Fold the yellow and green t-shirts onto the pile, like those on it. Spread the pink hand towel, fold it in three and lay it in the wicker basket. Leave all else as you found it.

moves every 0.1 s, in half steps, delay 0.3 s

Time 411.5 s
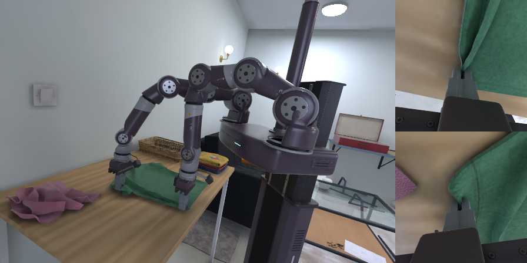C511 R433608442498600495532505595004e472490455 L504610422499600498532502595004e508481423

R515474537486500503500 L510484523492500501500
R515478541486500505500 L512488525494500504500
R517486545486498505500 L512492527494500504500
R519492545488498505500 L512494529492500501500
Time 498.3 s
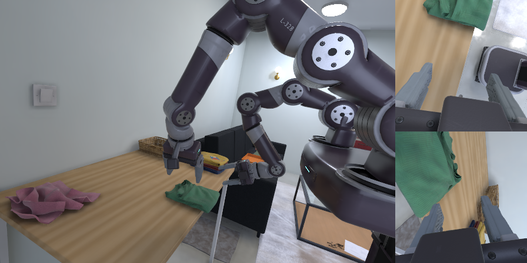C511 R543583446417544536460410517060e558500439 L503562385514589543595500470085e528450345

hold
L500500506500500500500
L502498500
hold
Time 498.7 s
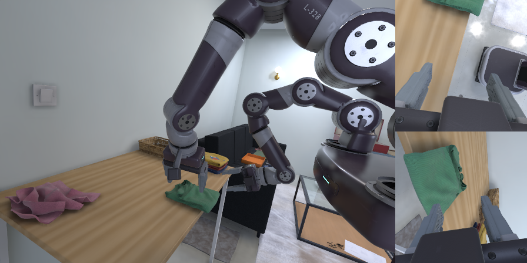C511 R545583438417544536460410517060e559500434 L504562377514589543595500470085e529450340

hold
hold
hold
R508524497502500506500
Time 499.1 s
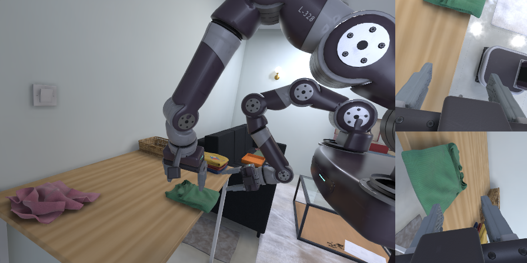C511 R544583439417544536460410517060e559500434 L504562378514589543595500470085e529450340

R517548491505500510500
R521558487507500513500
R519556487507498515500e529586486
R513552491505498514500e537572485
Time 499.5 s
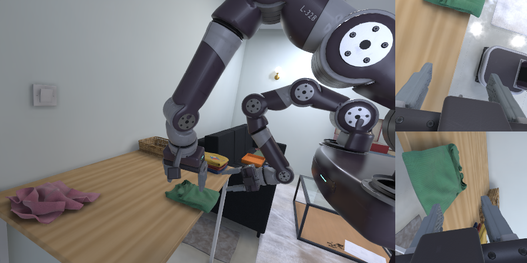C511 R545586439416542536462409517060e560508433 L504562378514589543595500470085e529450340

R504548496505500514500e537560483
R498544500505500514500e532554480
R494542500507500513500e528554480 Le500500500
R481538507503500508500e519536485
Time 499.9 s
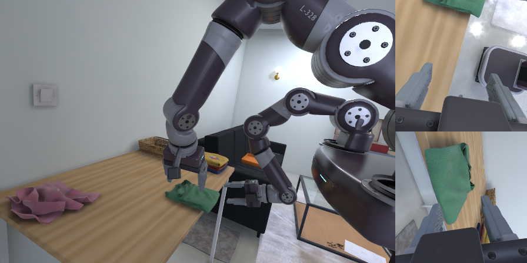C511 R548598437412531537472405512060e567524430 L504562378514589543595500470085e529450340

R471534512
R477520510
R492506503500500498500
hold
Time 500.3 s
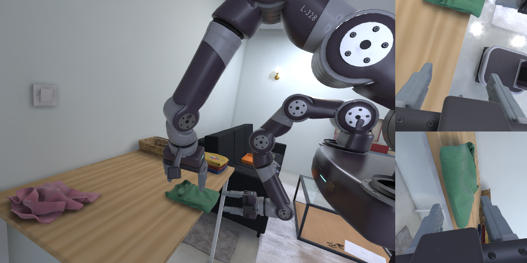C511 R545607438410522538480402509060e571533427 L504562378514589543595500470085e529450340

R502498498
R500500500
R483504507
R467508514
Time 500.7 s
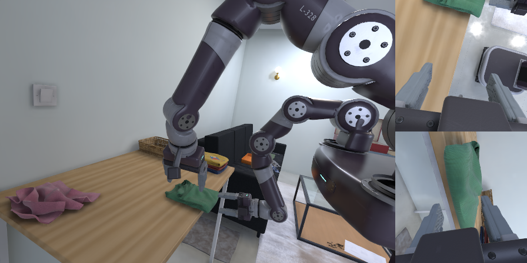C511 R543609439410522538479403509060e571533427 L504562378514589543595500470085e529450340

R463510515
R467508514
R477506510
R483504507
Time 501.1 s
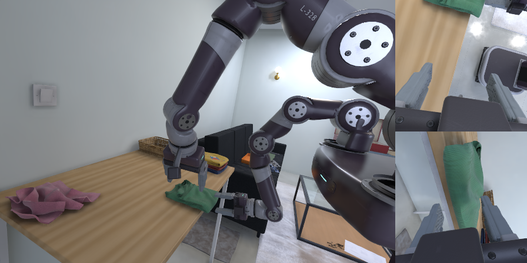C511 R537611441410522538480402509060e570533427 L504562378514589543595500470085e529450340

hold
hold
hold
R500498500
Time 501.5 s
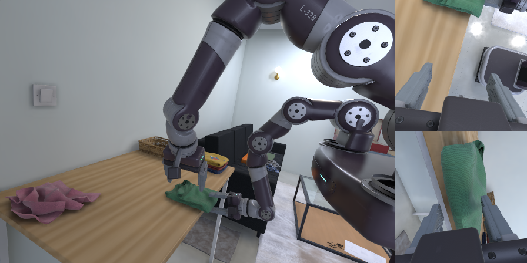C511 R533612443410522538479403509060e569533427 L504562378514589543595500470085e529450340

R500498500500500500496
hold
R502498498500500500496
hold
R502498500500500500496
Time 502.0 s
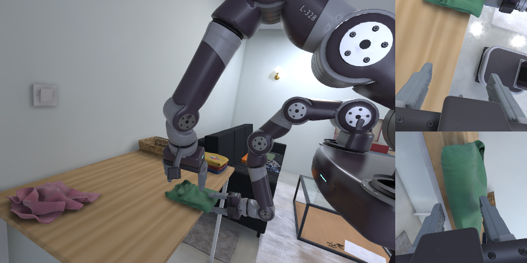C511 R533612443410523538479403509056e569533427 L504562378514589543595500470085e529450340

hold
R502498500500500500496
hold
R500498498500500500496
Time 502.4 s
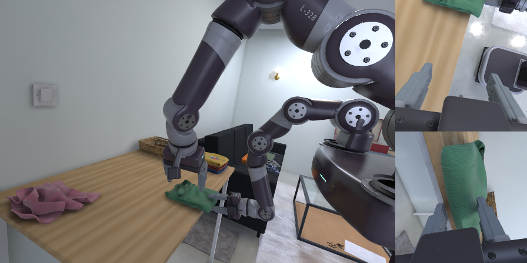C511 R533612443410523538479403509048e569533427 L504562378514589543595500470085e529450340

hold
R502498500500500502496
R502498500
R502498500500500500496
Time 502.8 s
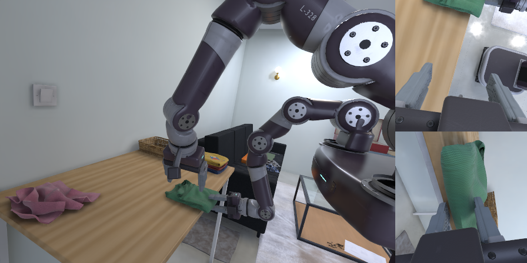C511 R533612443410523538479403509040e569532427 L504562378514589543595500470085e529450340

hold
R502498498500500500496
hold
R502498498500500500496
